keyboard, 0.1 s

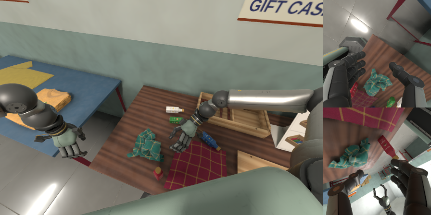R 59 567 243, -65 64 -41, 16 -41 -90, 65, tips 0 -42 144, 23 40 147, 0 40 147, -23 40 146. L -369 520 208, 0 100 -1, -20 1 98, 56, tips 0 38 145, 23 -36 146, 0 -36 146, -23 -36 146. Base. Head -12 50. Camera 1535, 0 77 64, 100 0 0

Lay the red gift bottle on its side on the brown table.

R> a3 r2 s13 i4 q5 j3 L> x1
